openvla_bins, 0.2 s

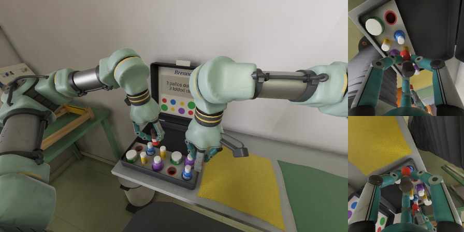R 76 127 392, 0 81 59, -98 12 -16, 22, tips 0 -18 146, 17 10 147, -16 9 147. L -70 68 472, 16 76 63, 21 -65 73, 22, tips 0 20 146, 15 -8 147, -17 -10 146. Base. Head 20 36. Camera 476, 0 -81 -59

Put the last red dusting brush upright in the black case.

128 128 128 128 128 128 11 128 128 128 128 128 128 128 128 128 128 128 128 128 128 128 12 128 128 128 128 128 128 128 128 128 128 155 128 128 128
